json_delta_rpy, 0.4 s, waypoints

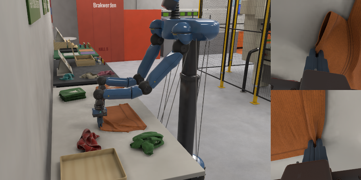R 570 -168 17, 1 0 -100, 100 1 1, 5. L 647 176 25, 1 0 -100, -100 -1 -1, 4. Base. Camera 876 1766 800, -28 -91 -31, -96 29 0

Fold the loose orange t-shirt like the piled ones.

{"right": {"position": {"x": -7.8, "y": -1.0, "z": 12.3}, "rotation": {"roll": 0.1, "pitch": -5.1, "yaw": 0.1}, "grip": 0.07}, "left": {"position": {"x": -26.5, "y": 0.1, "z": 41.5}, "rotation": {"roll": -0.1, "pitch": -4.4, "yaw": 0.0}, "grip": 0.06}, "base": {"forward": -0.1, "left": -0.1, "turn_left": 0.0}}
